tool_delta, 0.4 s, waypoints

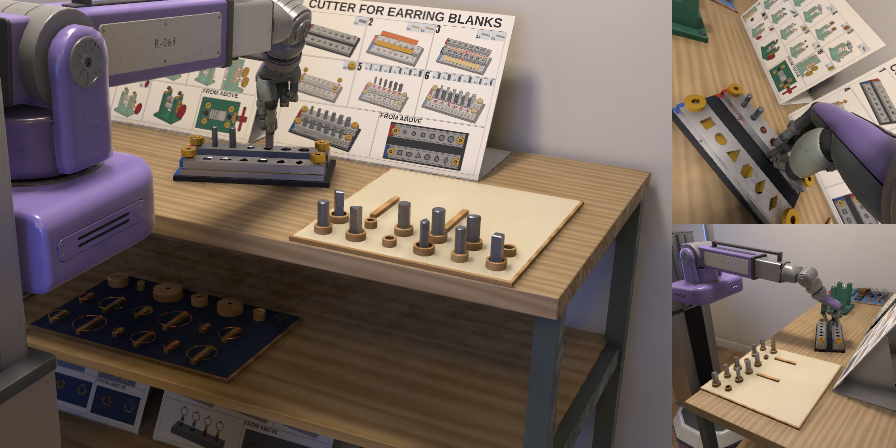R -108 535 1818, 1 100 -3, -18 3 98, 6, tips 15 37 122, 24 57 122, 6 59 123, -8 29 66, -17 31 58. Base. Camera 626, 0 37 93, 100 -1 0

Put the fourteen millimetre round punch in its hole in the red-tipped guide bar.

R528542503499500501494t500507498i499497499m500496498r500500498l501500501 B500500500
